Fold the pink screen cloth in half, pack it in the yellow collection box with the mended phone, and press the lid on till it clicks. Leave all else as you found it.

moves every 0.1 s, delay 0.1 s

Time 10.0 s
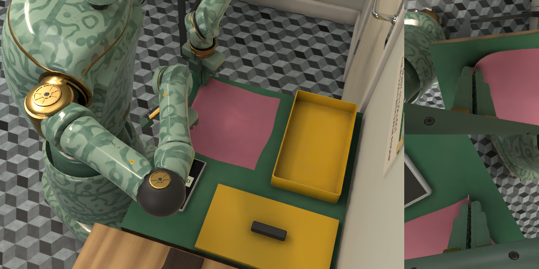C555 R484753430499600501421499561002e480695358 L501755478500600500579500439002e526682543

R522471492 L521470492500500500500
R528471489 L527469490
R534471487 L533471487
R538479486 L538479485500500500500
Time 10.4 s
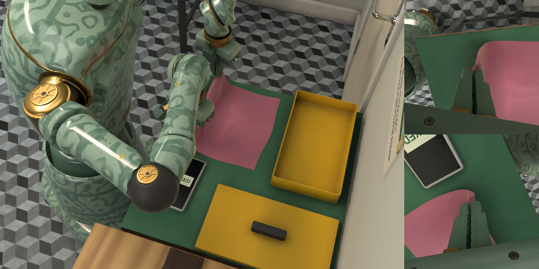C555 R496740426499600500421499561002e477686356 L513742473500600500579500439002e524675544

R541491485 L541490484
R541509485 L540507485
R537522486 L537521486
R530526489 L531526488
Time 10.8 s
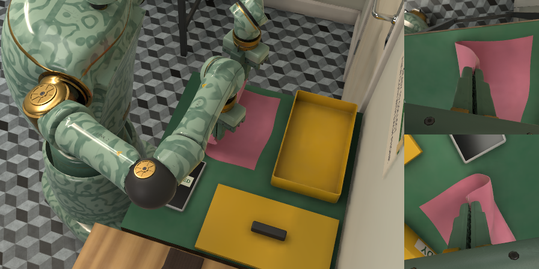C555 R514742419499600500421499561002e478687357 L530744466499600500579501439002e525677538

R522523492 L523523491
R512514495 L512513495
hold
hold
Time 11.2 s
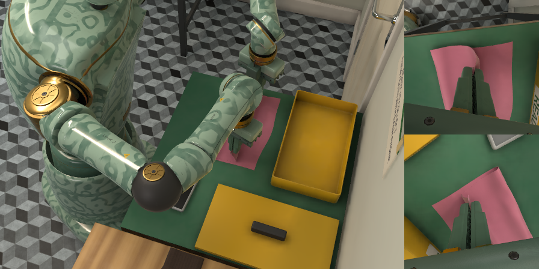C555 R520749417500600500421500561002e479690357 L536750464500600500579500439002e527680534

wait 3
R499499501
hold
hold
R499500501
